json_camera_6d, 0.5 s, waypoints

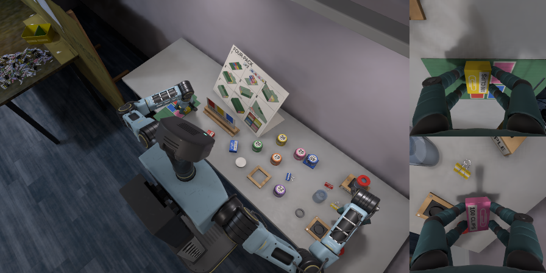R 604 339 1056, 24 54 81, 96 -4 -26, 36, tips 19 -26 131, 19 26 131, -19 27 131, -19 -25 131. L -116 -167 1489, -10 31 95, -73 62 -28, 37, tips 19 27 131, 19 -27 131, -19 -26 131, -19 27 131. Base. Camera 1233, -8 -48 -87
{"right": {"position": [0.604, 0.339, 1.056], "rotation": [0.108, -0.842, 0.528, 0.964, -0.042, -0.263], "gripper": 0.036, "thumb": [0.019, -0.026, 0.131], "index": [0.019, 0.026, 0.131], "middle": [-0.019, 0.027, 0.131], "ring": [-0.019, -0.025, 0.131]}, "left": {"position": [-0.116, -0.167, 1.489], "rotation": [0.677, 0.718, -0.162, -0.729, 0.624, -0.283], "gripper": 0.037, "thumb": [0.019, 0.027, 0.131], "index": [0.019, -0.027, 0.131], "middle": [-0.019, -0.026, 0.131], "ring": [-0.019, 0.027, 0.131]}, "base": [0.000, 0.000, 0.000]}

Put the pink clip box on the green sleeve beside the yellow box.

{"right": {"position": [0.603, 0.338, 1.054], "rotation": [0.108, -0.842, 0.529, 0.964, -0.041, -0.262], "gripper": 0.021, "thumb": [0.019, -0.017, 0.129], "index": [0.019, 0.012, 0.127], "middle": [-0.019, 0.013, 0.128], "ring": [-0.019, -0.013, 0.127]}, "left": {"position": [-0.116, -0.167, 1.490], "rotation": [0.678, 0.717, -0.162, -0.729, 0.624, -0.282], "gripper": 0.048, "thumb": [0.019, 0.032, 0.131], "index": [0.019, -0.032, 0.131], "middle": [-0.019, -0.032, 0.131], "ring": [-0.019, 0.032, 0.131]}, "base": [0.000, 0.000, 0.000]}
